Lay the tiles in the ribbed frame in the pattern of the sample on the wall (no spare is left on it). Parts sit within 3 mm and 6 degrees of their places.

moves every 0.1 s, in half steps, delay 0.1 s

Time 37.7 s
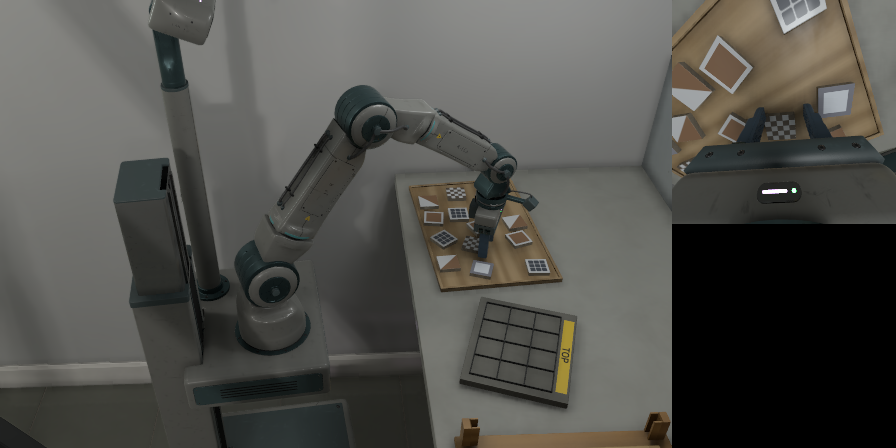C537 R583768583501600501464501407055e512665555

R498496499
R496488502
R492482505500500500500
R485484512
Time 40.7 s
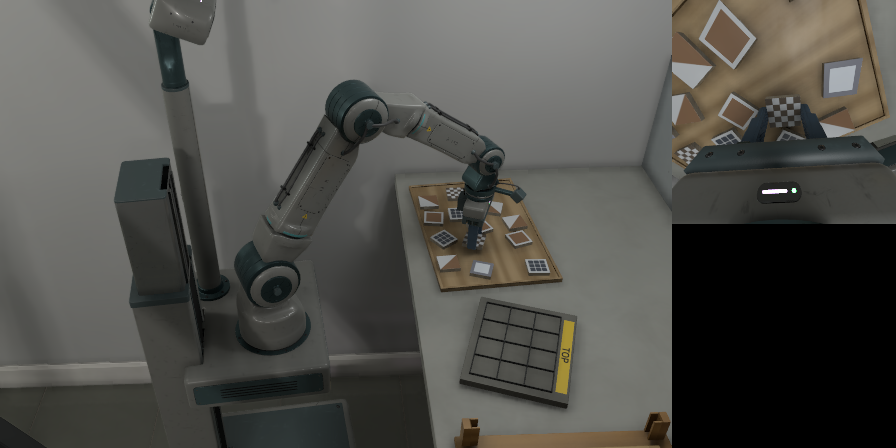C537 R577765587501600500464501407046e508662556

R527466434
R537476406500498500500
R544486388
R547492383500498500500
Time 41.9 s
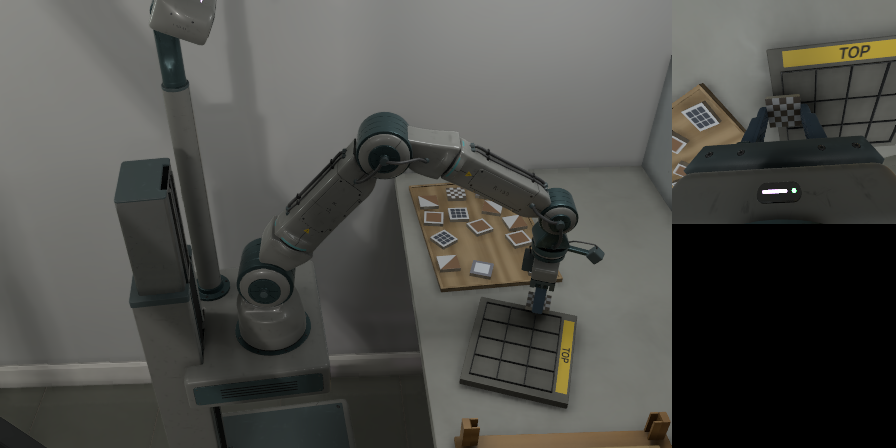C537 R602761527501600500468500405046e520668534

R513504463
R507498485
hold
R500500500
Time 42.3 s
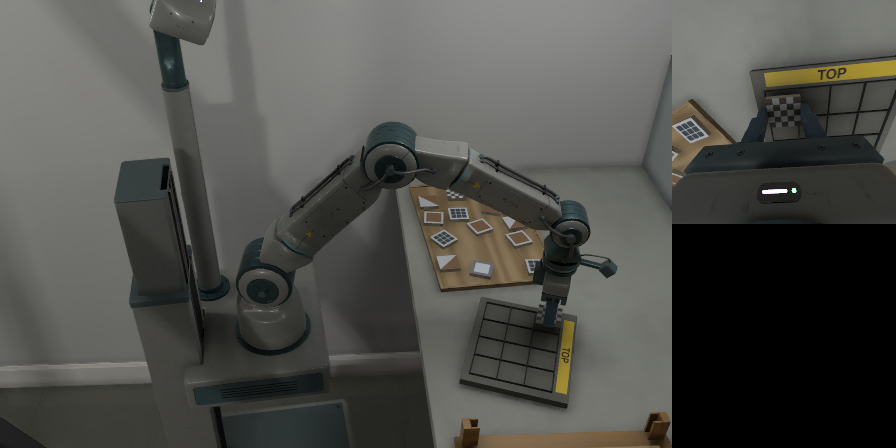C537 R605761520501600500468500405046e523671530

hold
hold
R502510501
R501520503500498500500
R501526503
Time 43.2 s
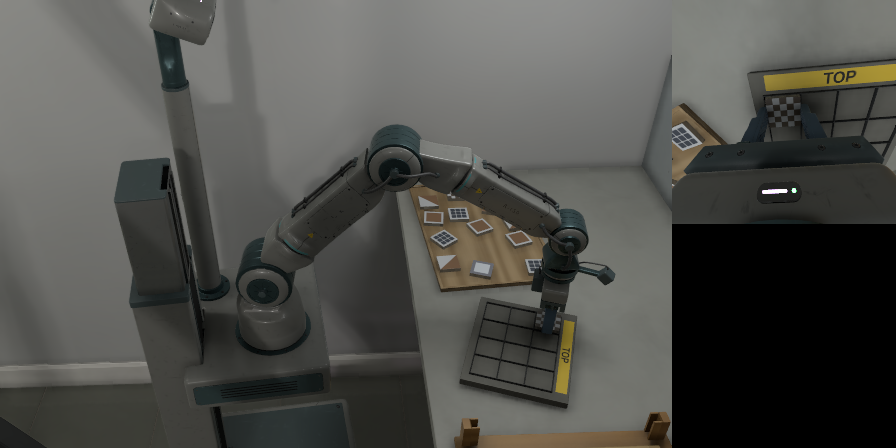C537 R605767520501600500469500405046e525672530

hold
R500500500
R500498500
hold
R500500500
R500502500
R500504500
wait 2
R500504500500500500510
R500504500500500500508
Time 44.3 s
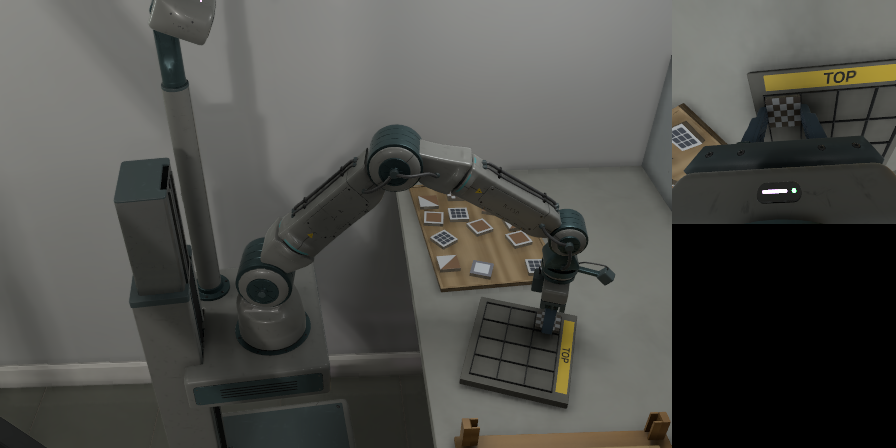C537 R605767520501600500469500405046e525672530

hold
hold
R500496500
R500490500
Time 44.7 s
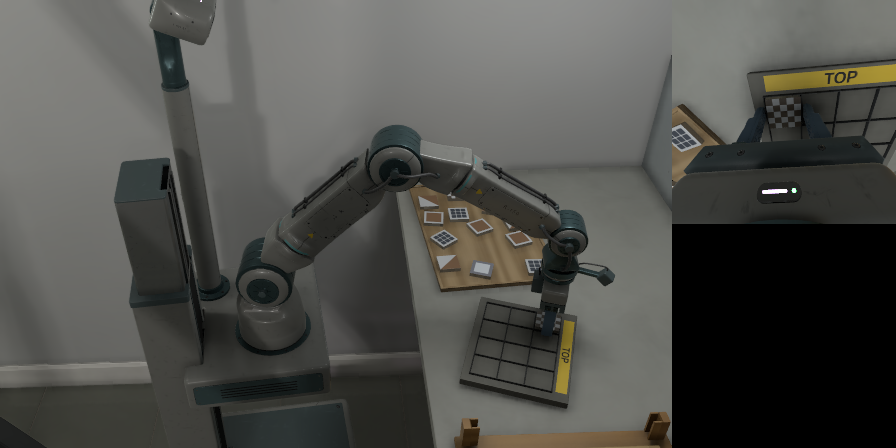C537 R605767520501600500469500405054e525672530

R500482507
R499480516
R497480543
R493484576500498500500
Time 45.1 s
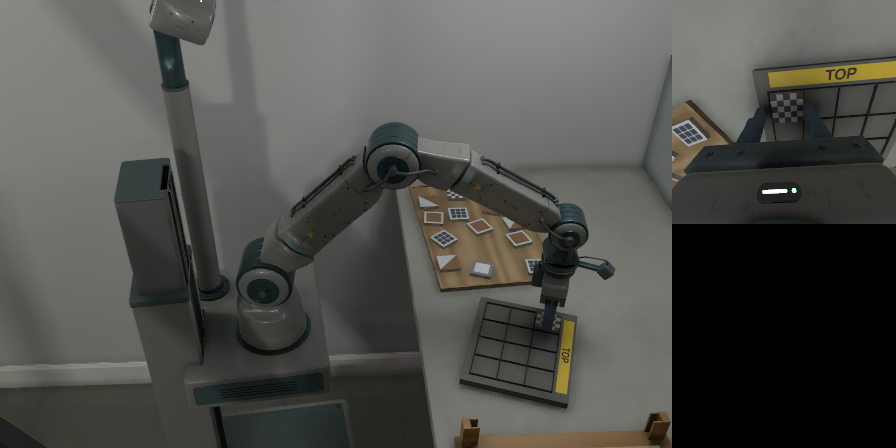C537 R605764522501600500469500405054e524672531

R489488609
R489492627500498500500
R488496636500498500500
R487498638500496500500
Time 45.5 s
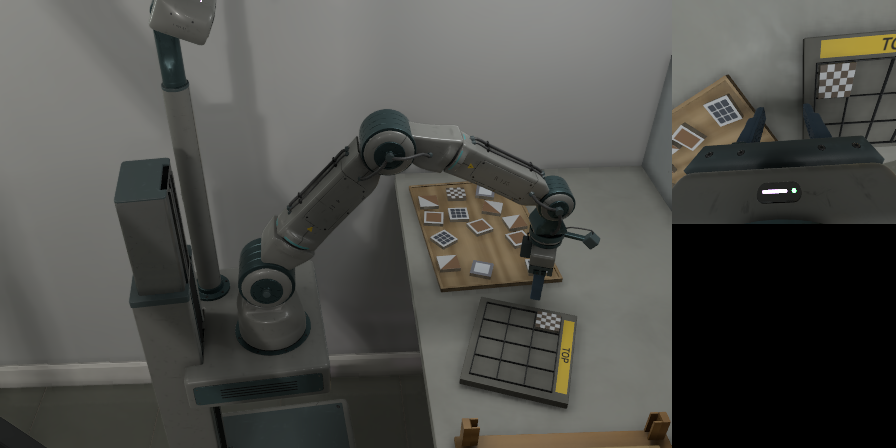C537 R603762545501600500470500404054e521669539

R487500638
R488500636500496500500
R488502636
R487502638502496501500
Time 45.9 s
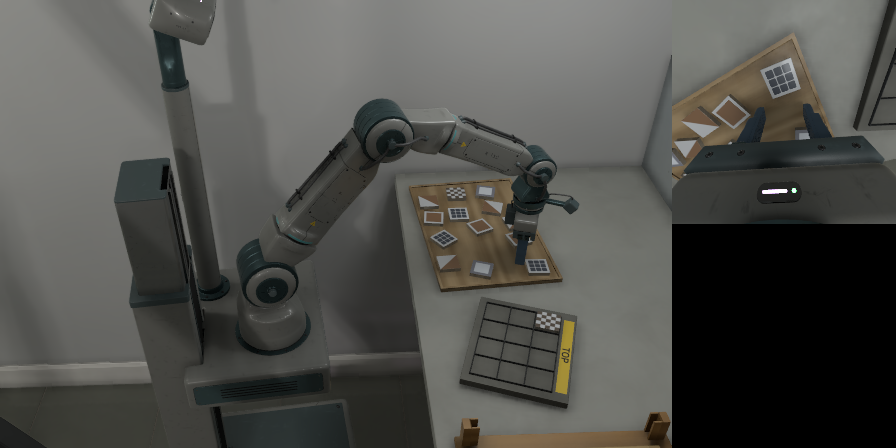C537 R600762573501600500473500404054e520670551

R489500639
R490500637502496501500
R488502636
R487506638500498500500
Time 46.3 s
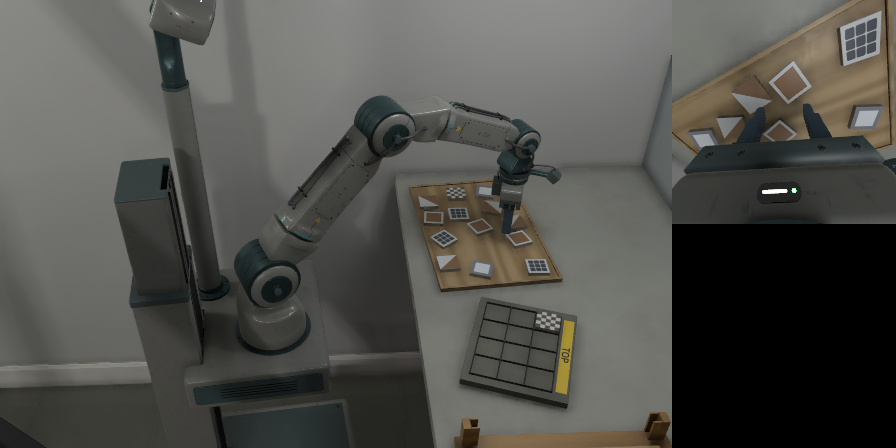C537 R597762601500600500475500403054e521674563

R487508638500496500500
R489512635
R491514621
R492514601501498498500
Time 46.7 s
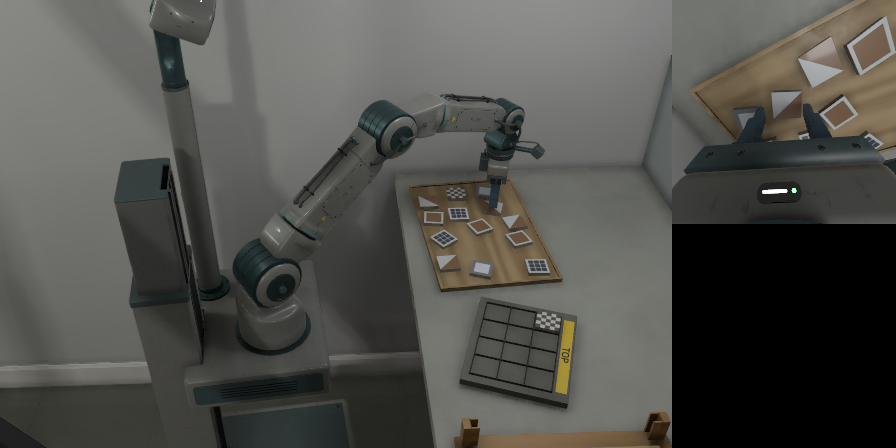C537 R594764628500600500477500403054e523684577

R493508571
R496502540
R499500516
R500500504
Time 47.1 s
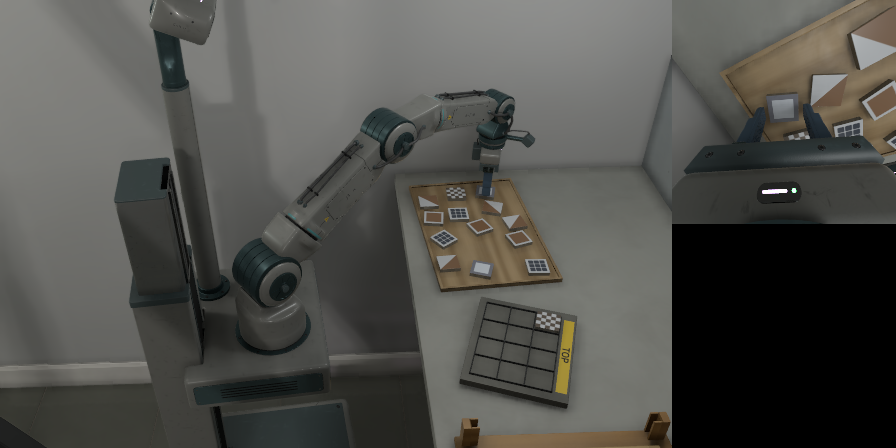C537 R592765641501600500477500403054e525693586

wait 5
R501500498
hold
hold
hold
R498510499
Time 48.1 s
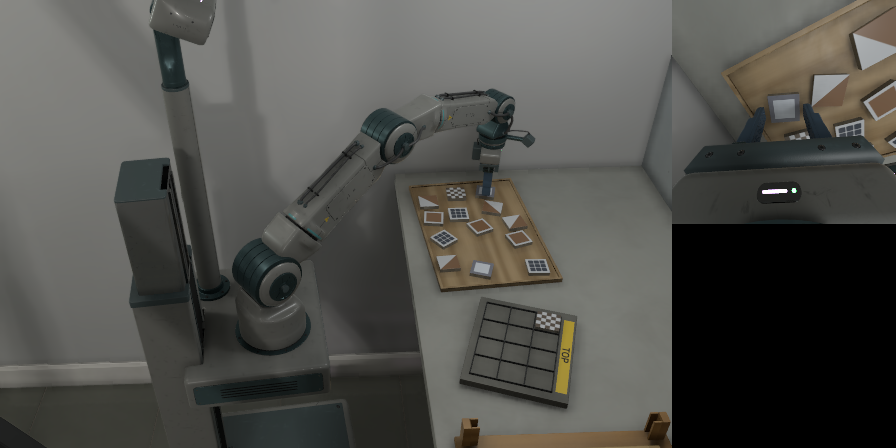C537 R593765641501600501478501403054e525694586

R498518499
R498520499
R498514499
R500508500
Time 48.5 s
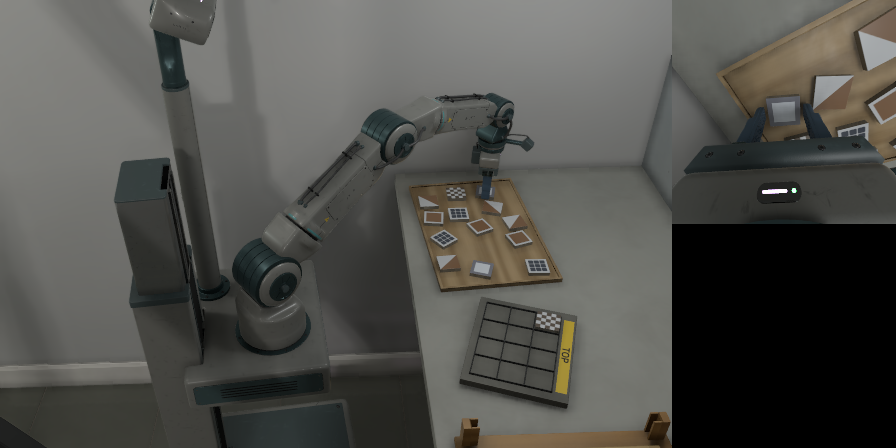C537 R592768641501600501478501403054e525694586

hold
R500500500
hold
hold
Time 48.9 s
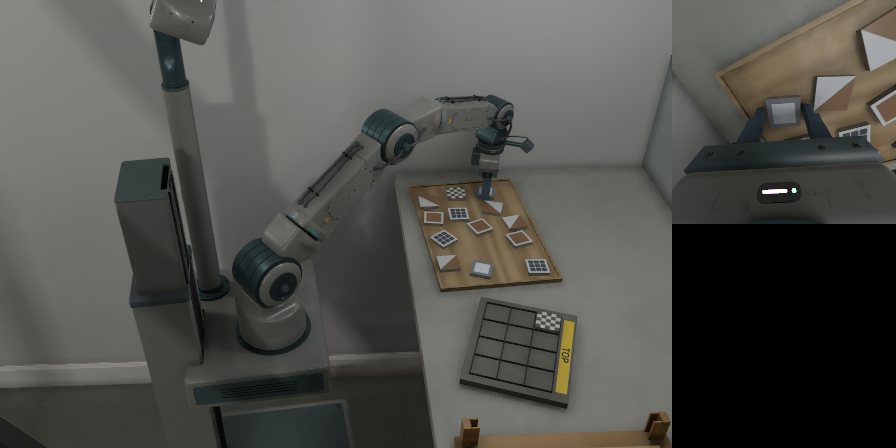C537 R592769641501600501478501403054e525694586

R500500500500500500488
hold
hold
hold
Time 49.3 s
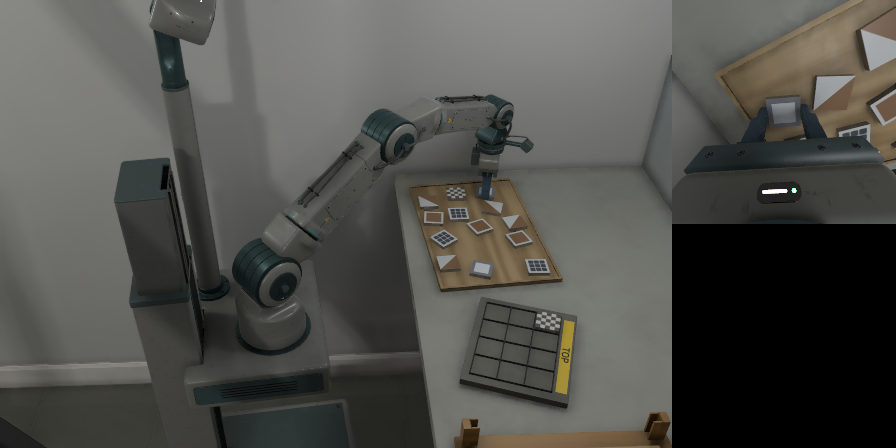C537 R592769641501600500478501403046e525694586

R500494500
R500484500
R500472496
R500464486
R499464460
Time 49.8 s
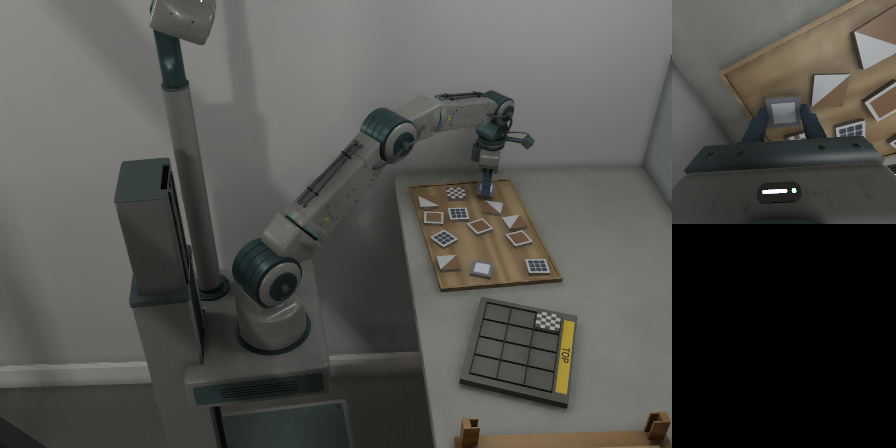C537 R592765641501600501478501403046e524693586

R500470425
R498478393500502500500
R498488374499504502500
R497494369499504502500
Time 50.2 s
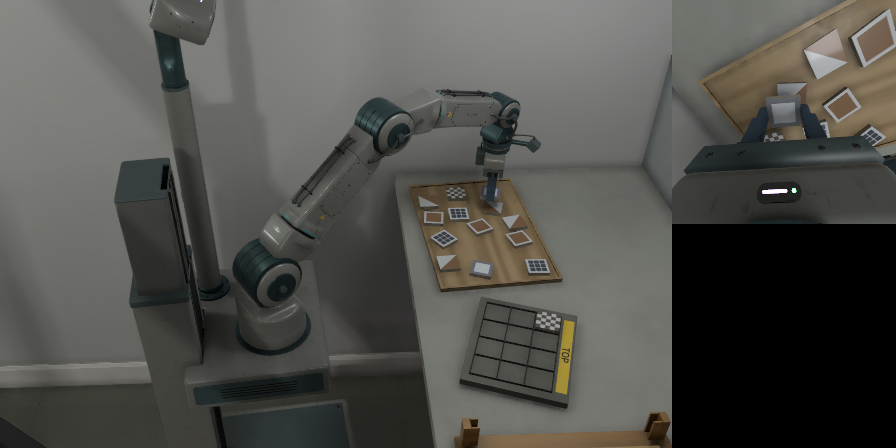C537 R592760625501600501477501403046e522683578

R499498365
R499498365500502500500
R498498367500504500500
R498498367
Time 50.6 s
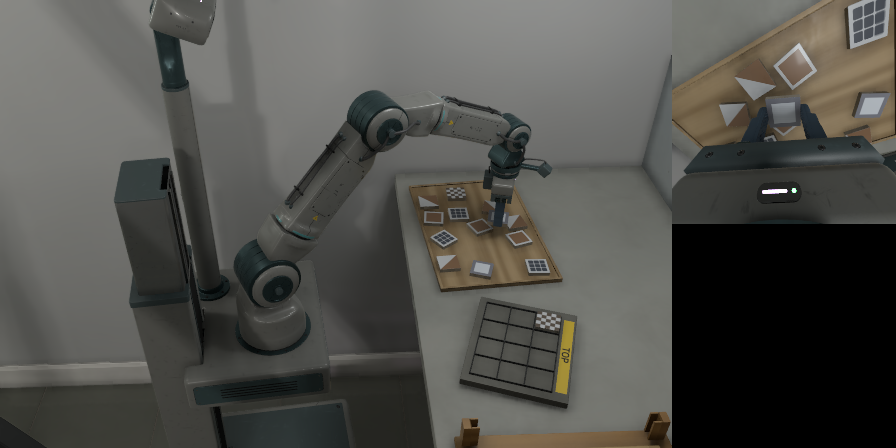C537 R593760598501600501475501403046e518672564

R498498367500504500500
R501500366
R500500368498504499500
R500500368
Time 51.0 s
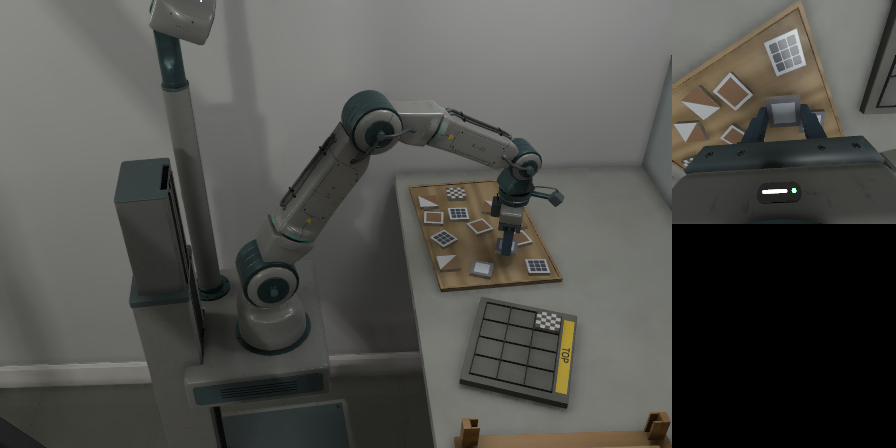C537 R593760570501600501473501404046e515666552

R498502367499504502500
R498508367
R500512371500502500500
R499512384498502499500
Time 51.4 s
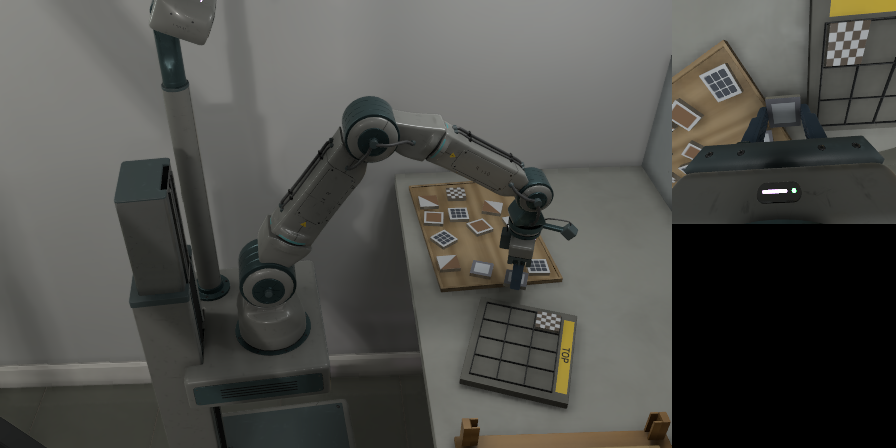C537 R593761544501600500471501404046e514664542

R499510403
R498508431500502500500
R499504460
R501500484
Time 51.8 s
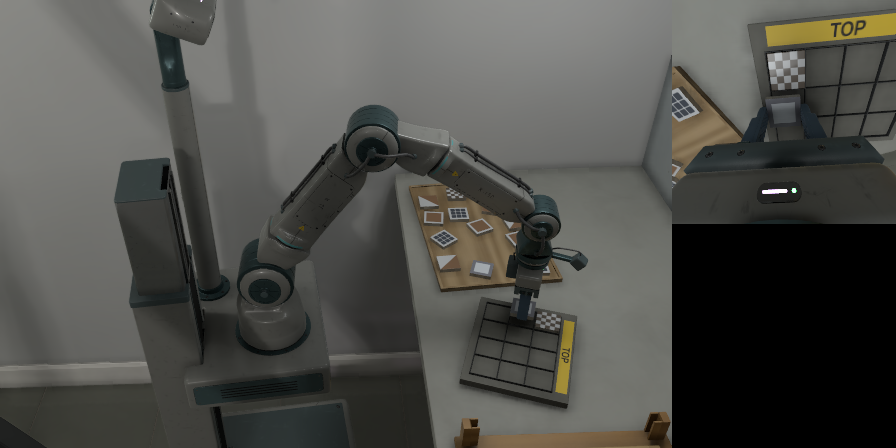C537 R593763525501600500469501405046e515664534

R500498496
hold
R500500500
hold
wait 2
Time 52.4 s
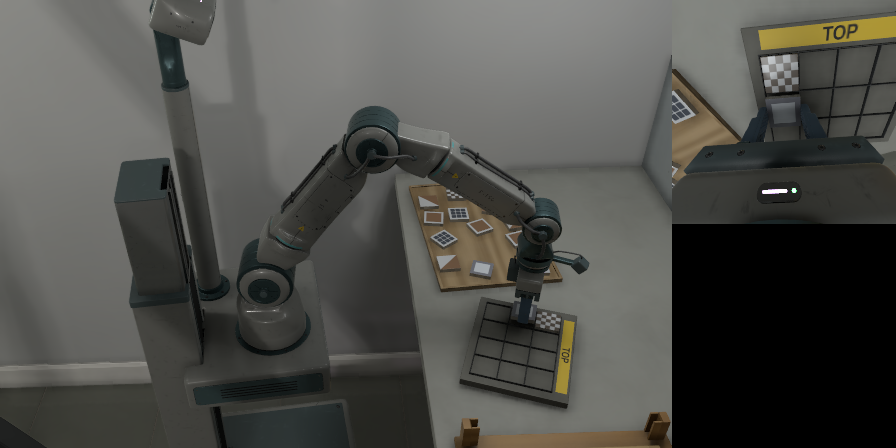C537 R594763524501600500469500405046e515664533

hold
R499500502
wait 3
R500506500
R497514501
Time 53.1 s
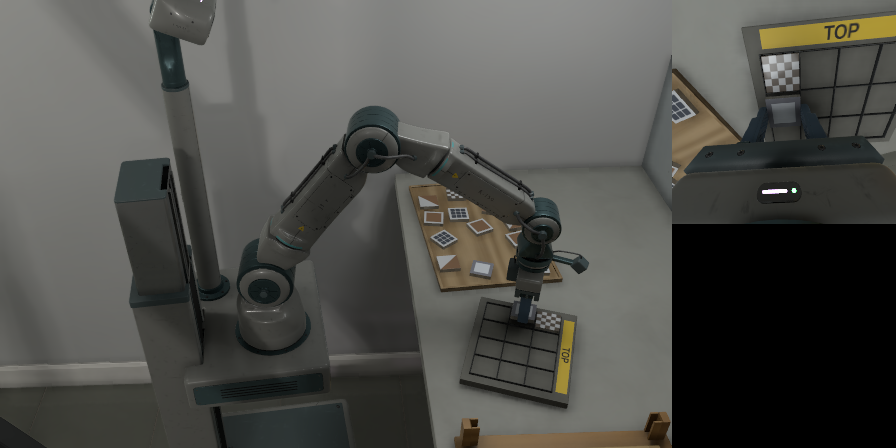C537 R593763525501600500469500405046e515664533

R497518501
R500516500
R500512500
R500508500
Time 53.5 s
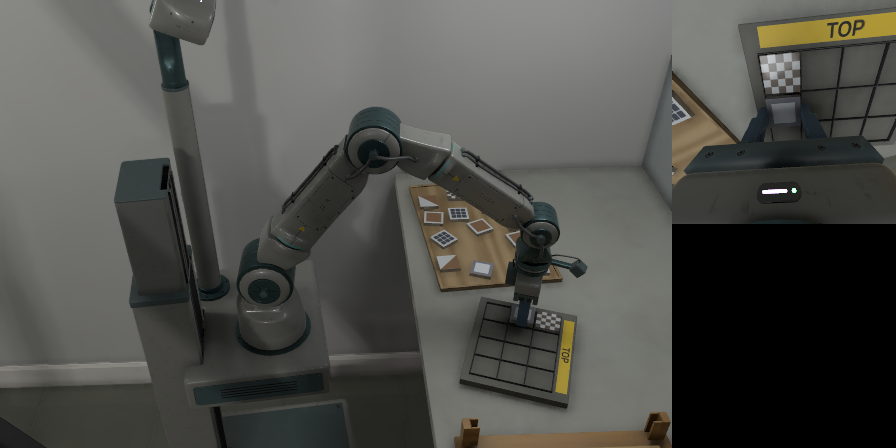C537 R593766525501600500469500405046e516665533

hold
R500502500
hold
hold
R500502500500500500510
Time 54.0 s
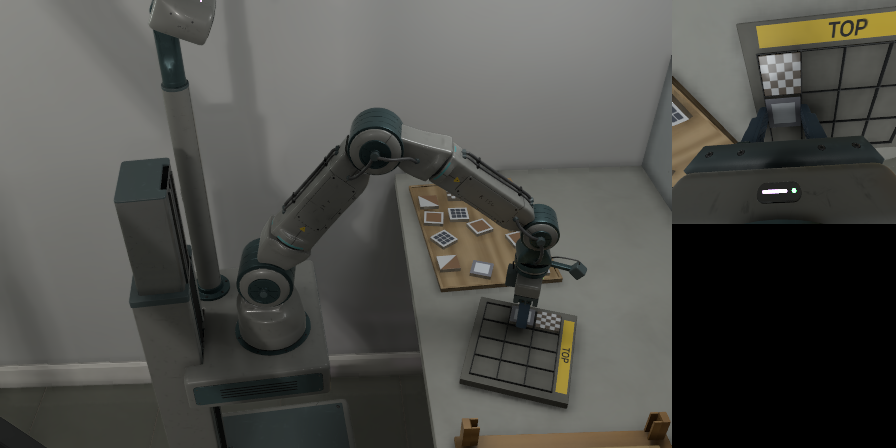C537 R593767525501600500469500405046e516665533

R500502500500500500508
hold
hold
R500496500
R500490500
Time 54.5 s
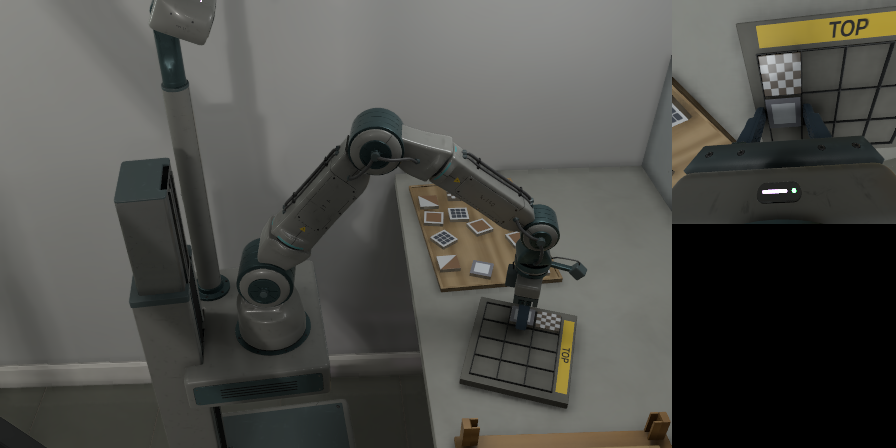C537 R593767525501600500469500405054e516665534

R502484504
R504480512500498500500
R514480535500492500500
R527482564500486500500
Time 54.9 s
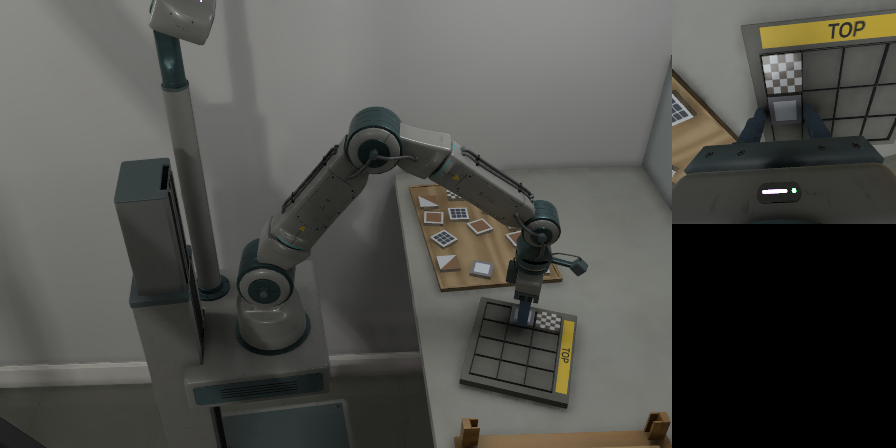C537 R594764526501600500470500405054e516665534

R538490590500482500500
R544500603500478500500
R547506609500476500500
R546512611500476500500
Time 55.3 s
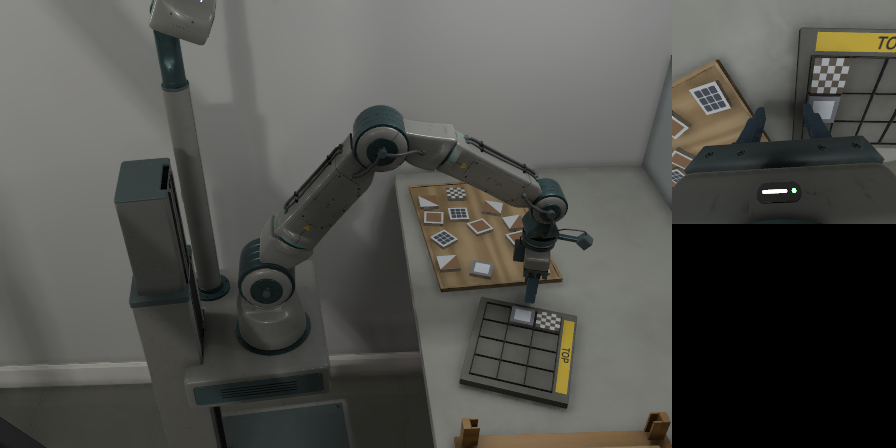C537 R600762542501600500481500402054e519668539

R541516601500480500500
R534514582500482500500
R525510558500488500500
R515504533500492500500
